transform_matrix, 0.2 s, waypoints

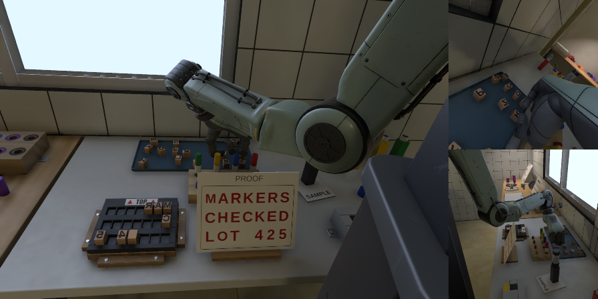R 389 297 43, 0 0 -100, 51 -86 0, 5, tips 23 39 128, 24 73 130, 8 52 89, -13 49 79. Base. Camera -239 199 470, 83 14 -54, 22 -97 8
matrix: 0.861 0.509 0.002 0.389 0.509 -0.861 -0.002 0.297 0.001 0.003 -1.000 0.043; gripper: 0.005; thumb: 0.023 0.039 0.128; index: 0.024 0.073 0.130; middle: 0.008 0.052 0.089; ring: -0.013 0.049 0.079
base: 0.000 0.000 0.000

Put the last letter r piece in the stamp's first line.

matrix: 0.853 0.521 0.003 0.389 0.521 -0.853 -0.001 0.297 0.002 0.002 -1.000 0.023; gripper: 0.000; thumb: 0.024 0.047 0.125; index: 0.026 0.065 0.126; middle: 0.008 0.052 0.086; ring: -0.013 0.049 0.076
